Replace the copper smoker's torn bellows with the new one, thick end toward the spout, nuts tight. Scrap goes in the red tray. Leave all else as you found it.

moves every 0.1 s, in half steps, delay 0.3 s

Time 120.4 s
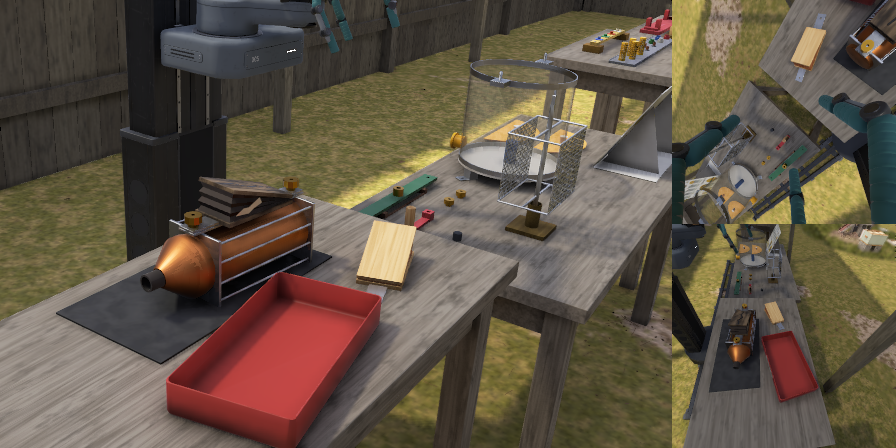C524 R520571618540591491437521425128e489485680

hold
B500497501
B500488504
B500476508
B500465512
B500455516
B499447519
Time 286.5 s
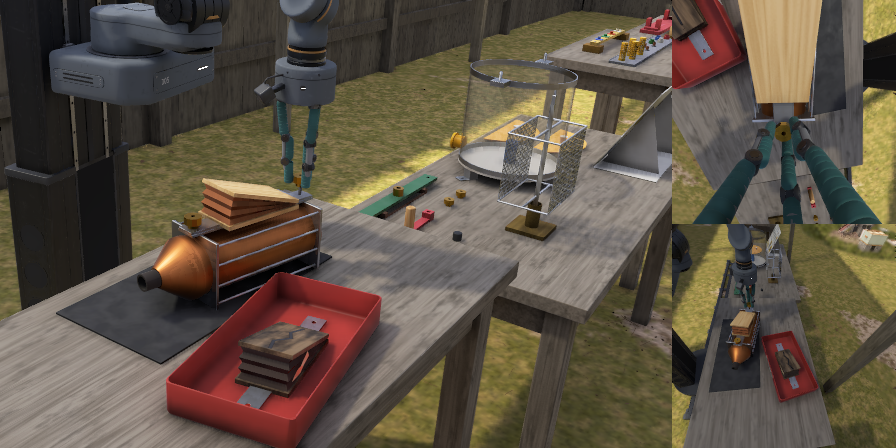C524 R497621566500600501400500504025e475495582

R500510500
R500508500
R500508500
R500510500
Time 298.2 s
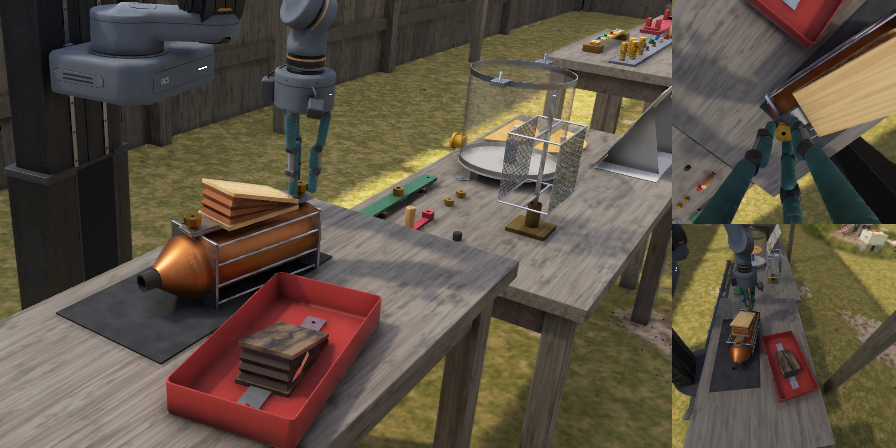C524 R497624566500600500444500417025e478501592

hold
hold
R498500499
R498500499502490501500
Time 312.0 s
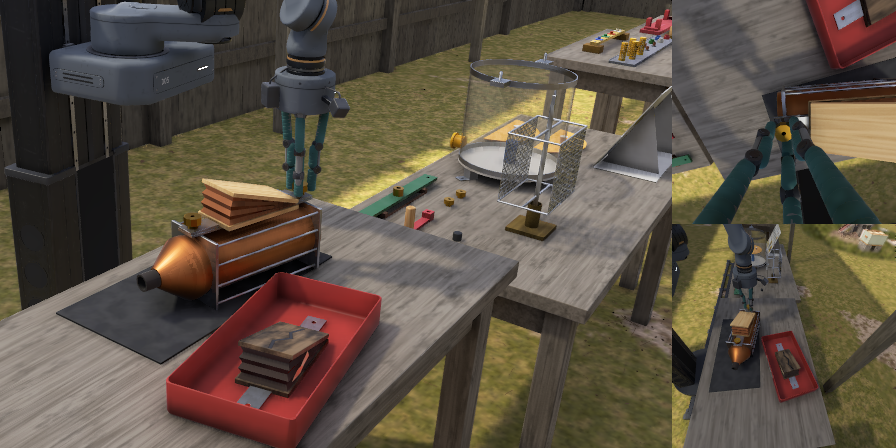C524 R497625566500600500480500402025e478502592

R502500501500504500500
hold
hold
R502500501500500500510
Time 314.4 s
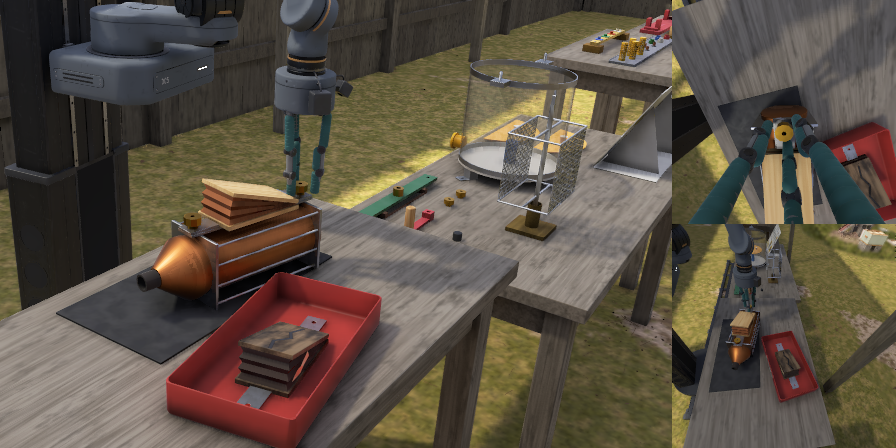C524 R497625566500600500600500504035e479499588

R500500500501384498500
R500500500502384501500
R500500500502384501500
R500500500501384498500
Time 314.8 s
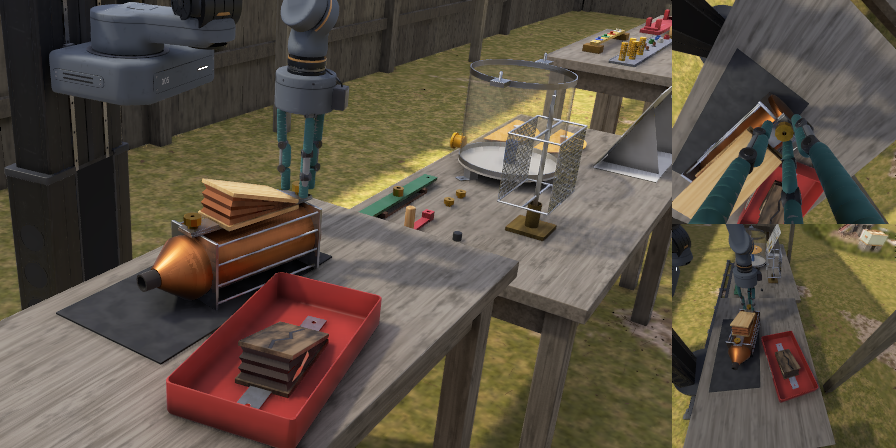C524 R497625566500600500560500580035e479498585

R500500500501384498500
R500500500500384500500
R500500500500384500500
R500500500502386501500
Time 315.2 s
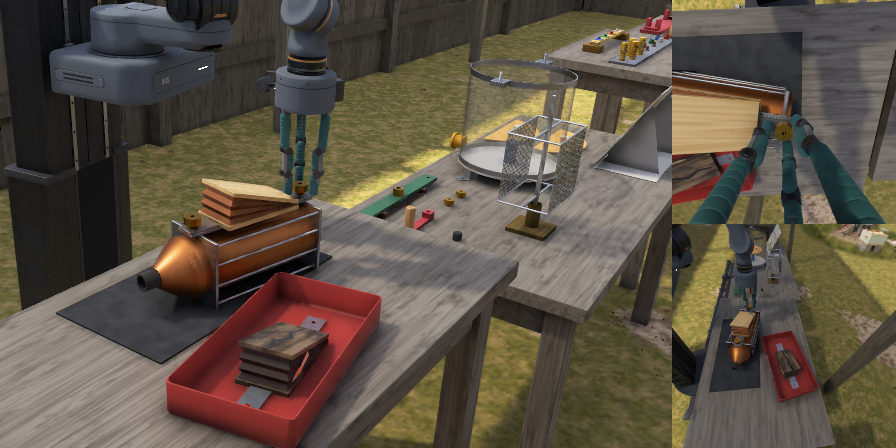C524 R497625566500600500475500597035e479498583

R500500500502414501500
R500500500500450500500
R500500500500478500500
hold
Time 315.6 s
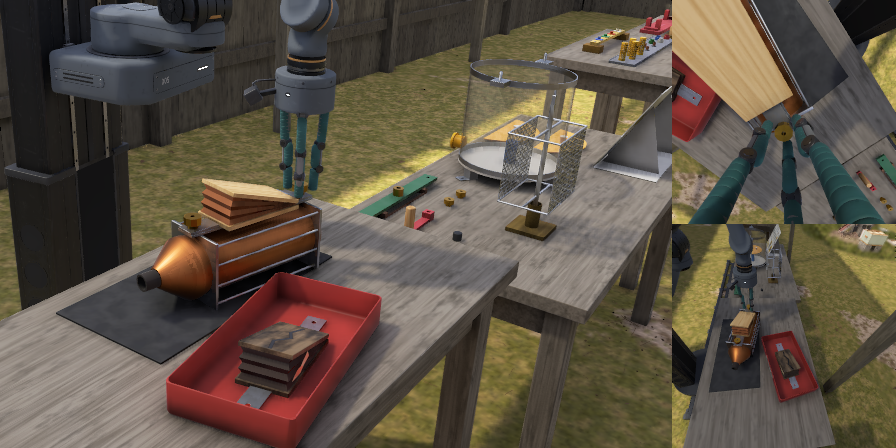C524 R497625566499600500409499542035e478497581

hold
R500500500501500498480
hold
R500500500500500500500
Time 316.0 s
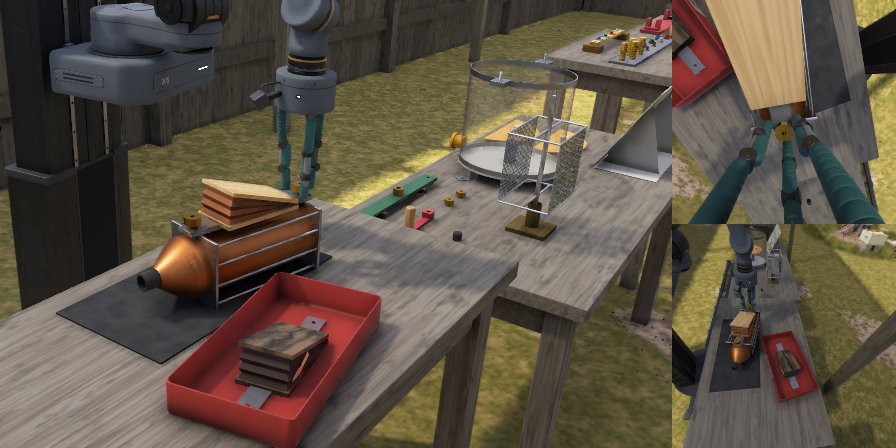C524 R497625566499600500402499520035e478497580

hold
hold
hold
R500500500500502500500
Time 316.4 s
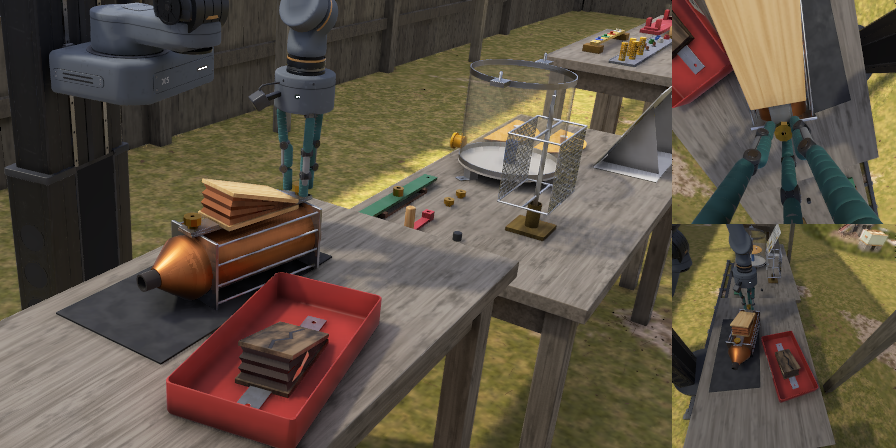C524 R497625566500600500402500520027e478497580

R500500500500518500500
R500500500500540500500
R500500500500568500500
R500500500500594500500
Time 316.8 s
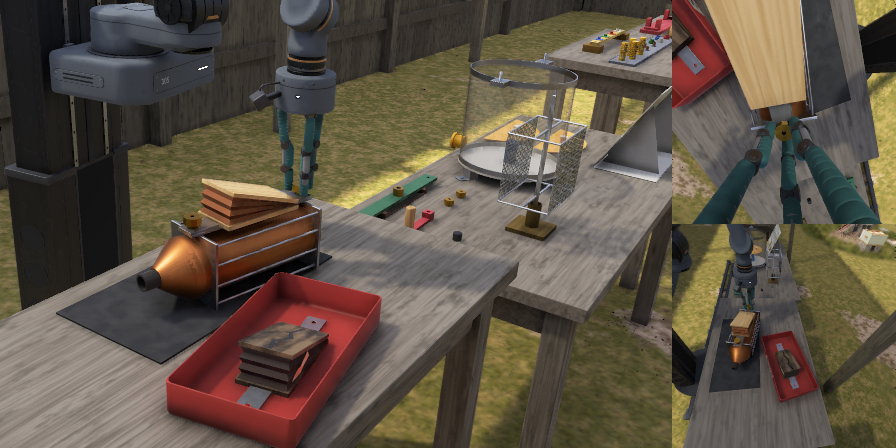C524 R497625566500600500402500520025e478497580

R500500500499606502500
R500500500499608502500
R500500500499610502500
R500500500499608502500
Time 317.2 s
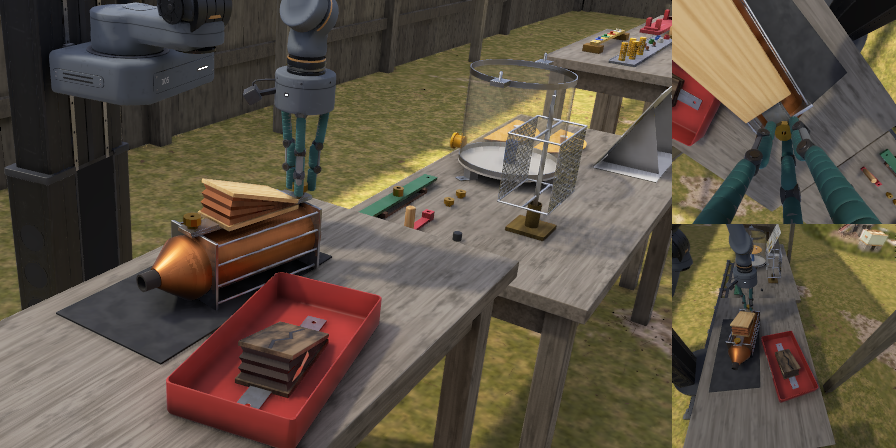C524 R497625566500600500424500565025e478497581

R500500500499608502500
R499500502499608502500
R499500502499610502500
R499500502500610500500
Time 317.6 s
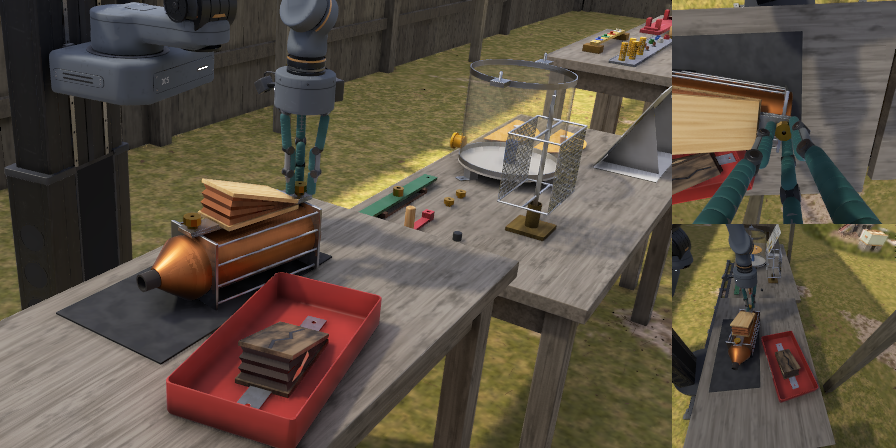C524 R497625566500600500496500600025e479498583

R499500502500608500500
R499500502499608502500
R502500501499608502500
R502500501500610500500
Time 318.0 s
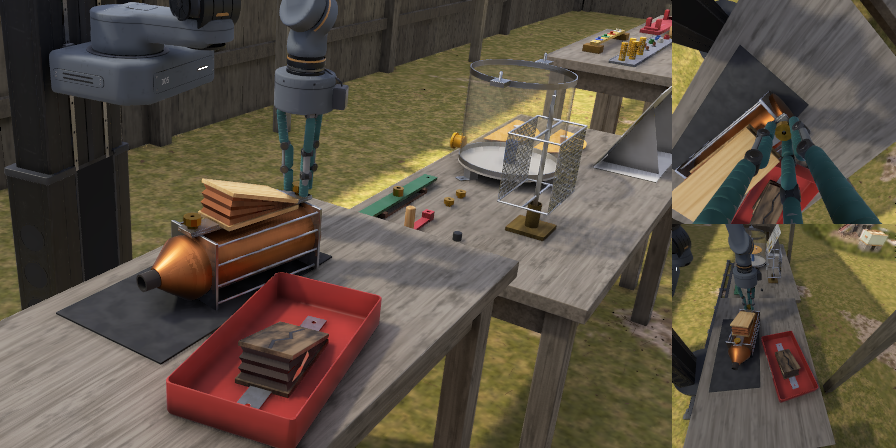C524 R497625566500600500571500570025e479498585

R502500501500610500500
R500500500500610500500
R500500500500608500500e498508514
R500500500500608500500
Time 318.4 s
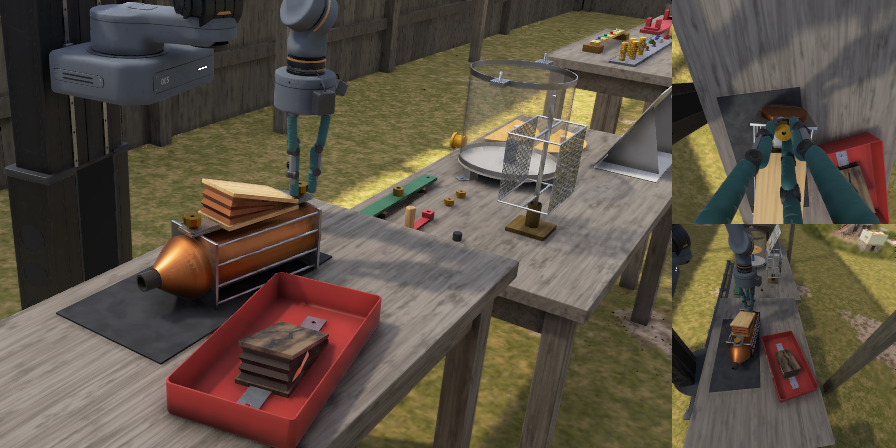C524 R497625566500600500600500495025e479499587

R500500500499608502500
R500500500499608502500
R500500500500590500500
R500500500500564500500
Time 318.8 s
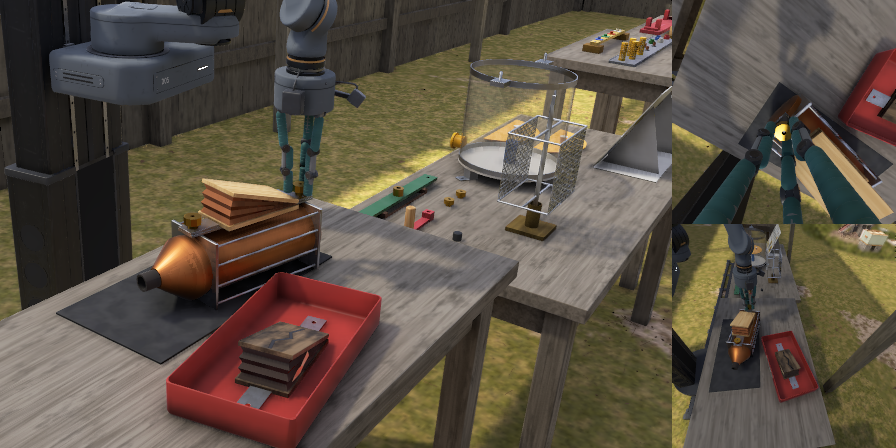C524 R497625566500600500563500423025e478500590

R500500500500536500500
hold
hold
R501504498500506500500
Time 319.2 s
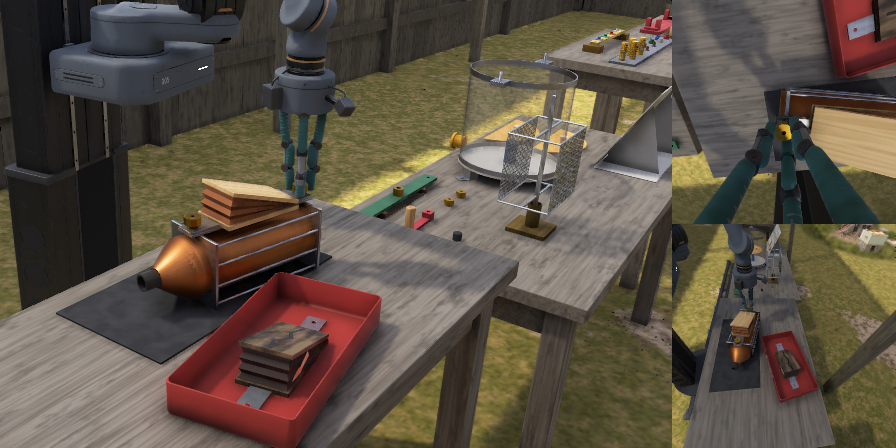C524 R497625566500600500502500400025e478501591

R501506498500514500500
R501508498499528502500
R501510498501542503500
R501510498502550501500
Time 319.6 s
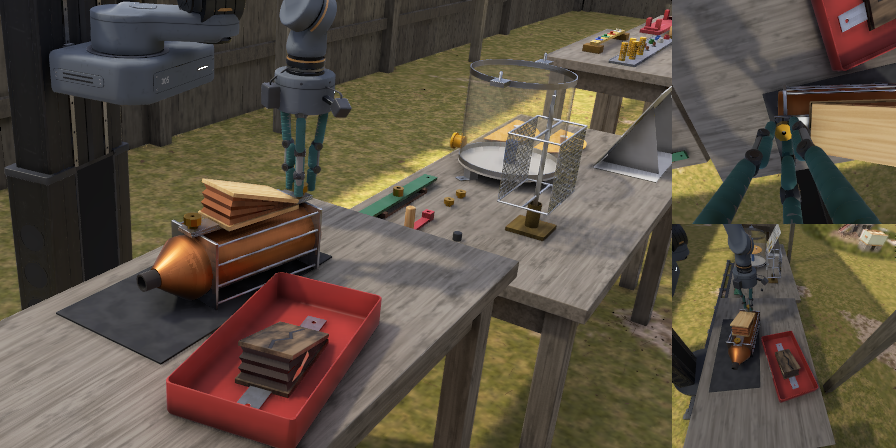C524 R497625566500600500494500400025e478501591

R501510498500550500500
R501510498499542502500
R501510498499532502500
R501510498500520500500
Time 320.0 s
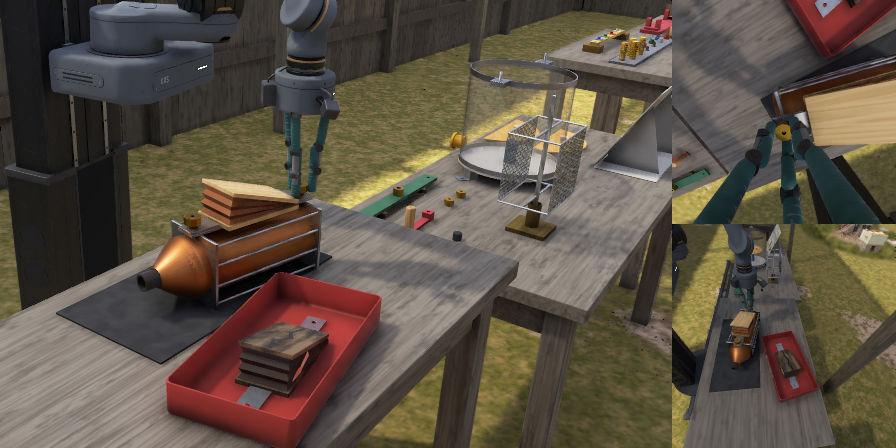C524 R497625566500600500466500406025e478502592

hold
hold
R501506498
R501502498
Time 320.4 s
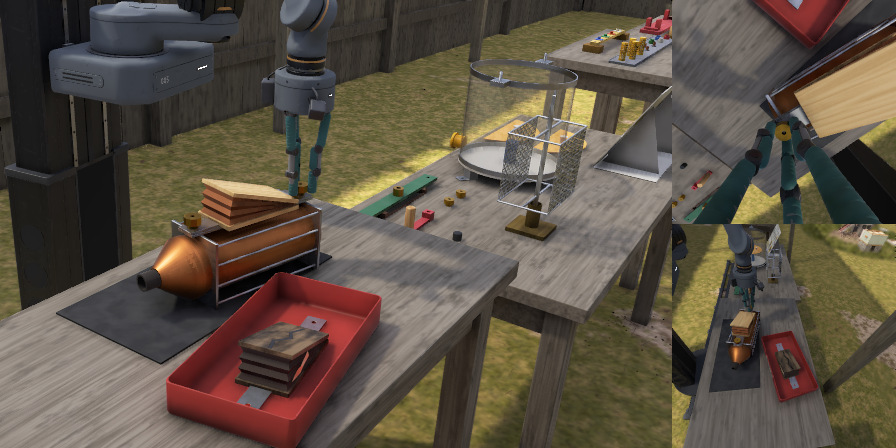C524 R497625566500600500446500416025e478502592

R501500498
hold
hold
R497500501500502500514
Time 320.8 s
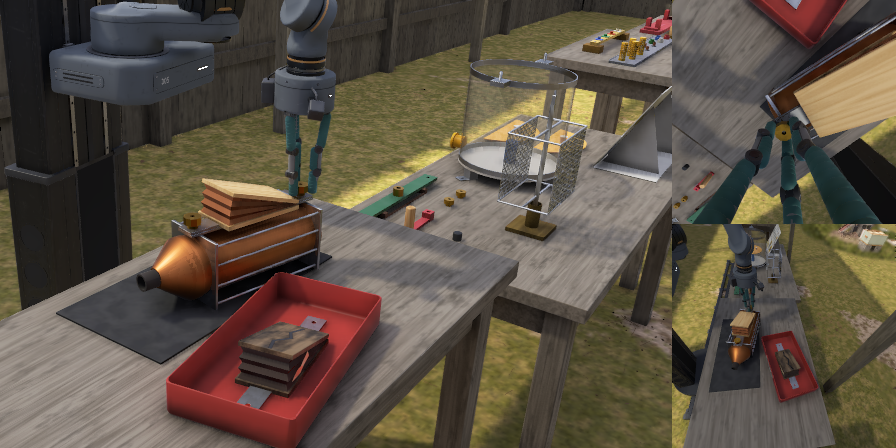C524 R497625566500600500445500416025e478502593

hold
hold
R500500500
hold
hold
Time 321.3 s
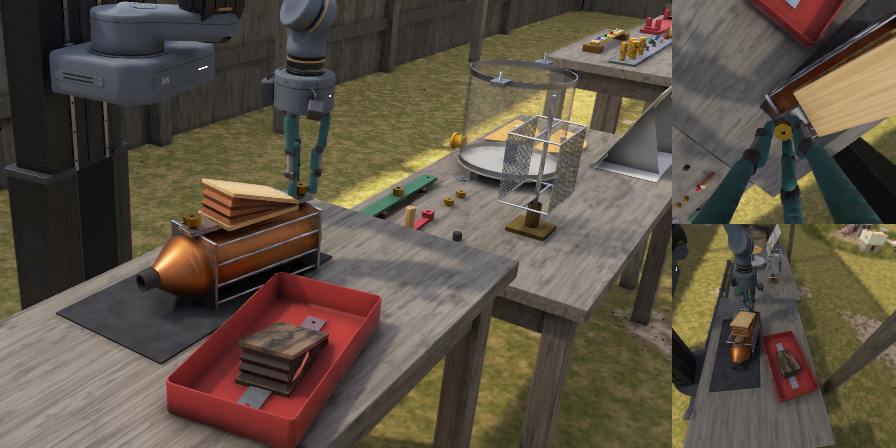C524 R497625566500600500445500417032e478502593

R500492500
R500478500
R500458500
R502436501
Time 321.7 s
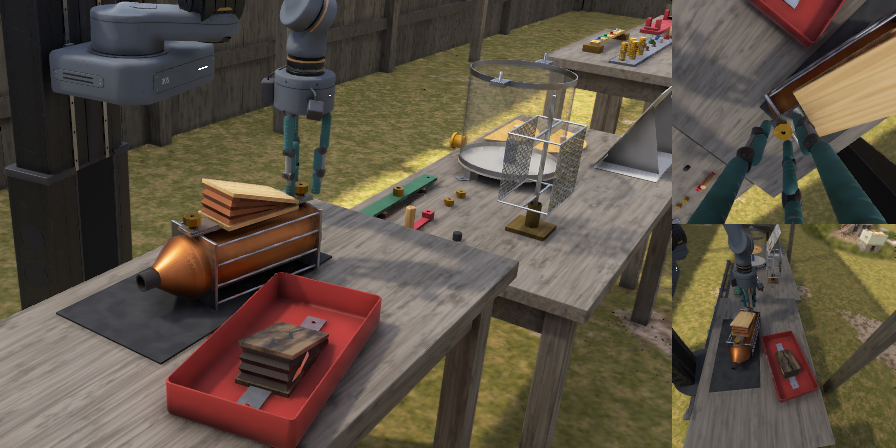C524 R497625566500600500444500417040e478502593

R502422501
R500414500500498500500
R501420498499498497500
R501434498498500495500
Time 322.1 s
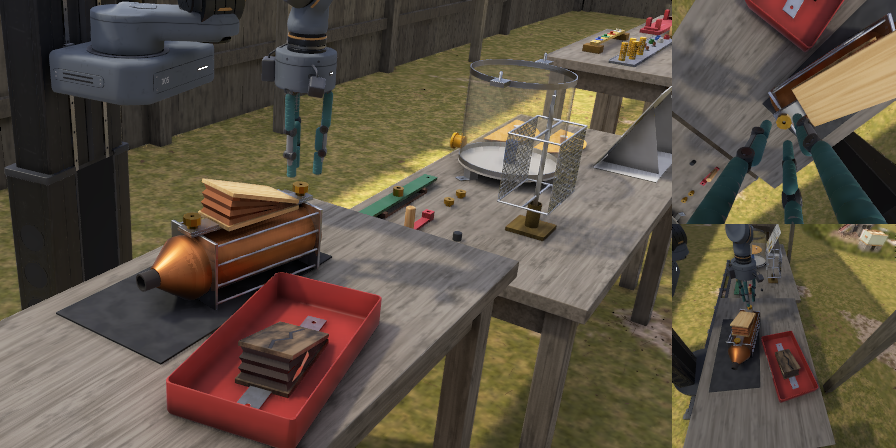C524 R497613566500600500444500417040e474497597

R500450500
R501466498499500497500
R503482499
hold
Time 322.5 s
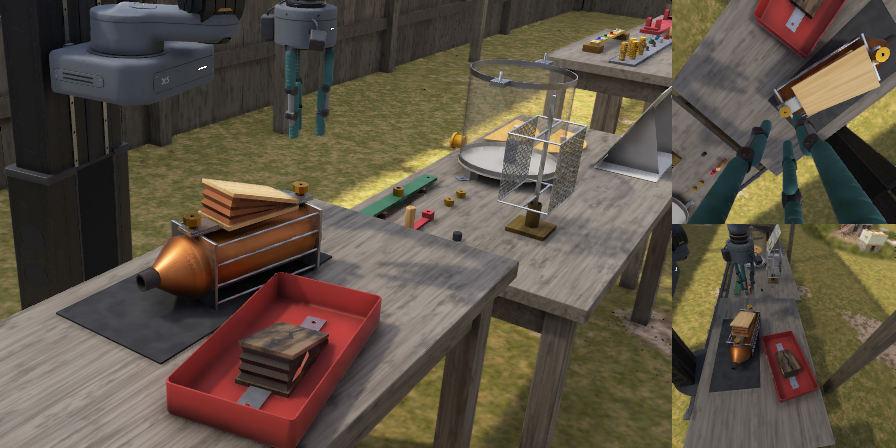C524 R497597566503600498445500417040e467490606

hold
hold
hold
hold
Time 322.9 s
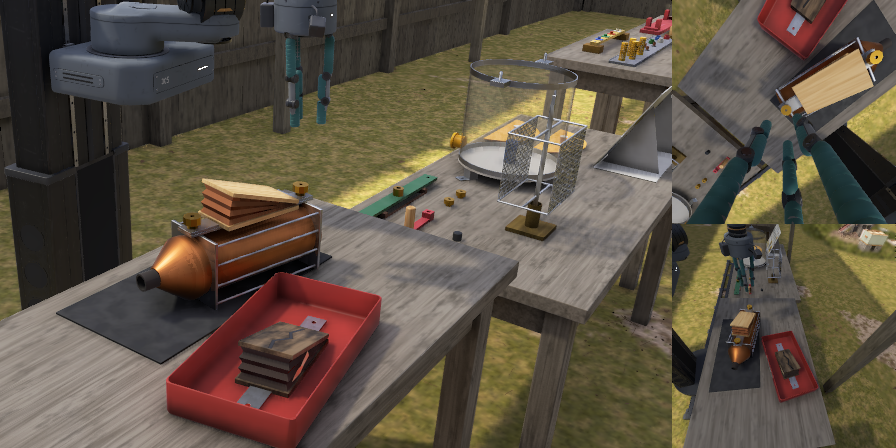C524 R497594566504600498445500417040e465489608

hold
hold
hold
hold
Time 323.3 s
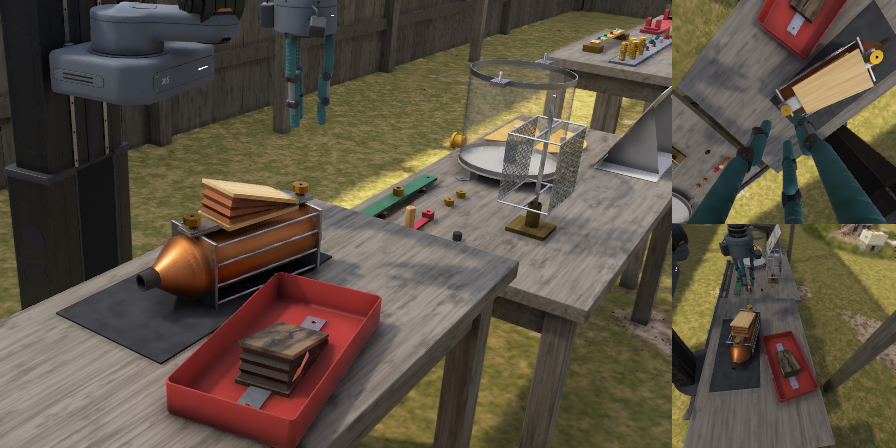C524 R497594566504600498445500417040e465489608

hold
hold
hold
hold
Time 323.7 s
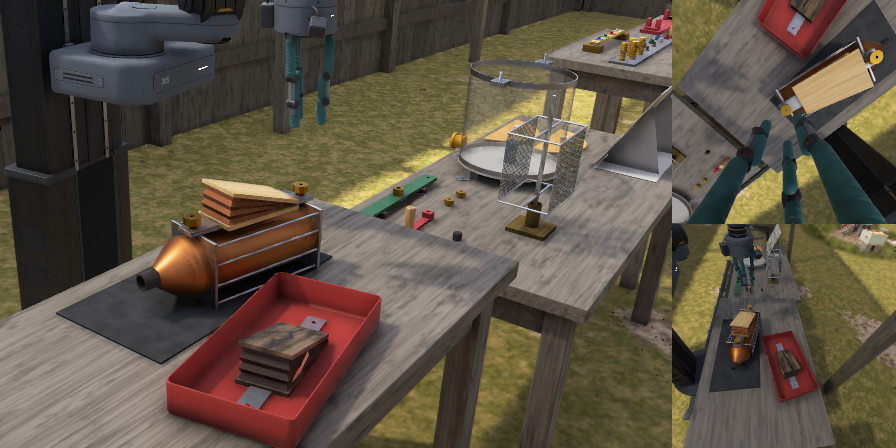C524 R497594566504600498445500417040e465489608

done
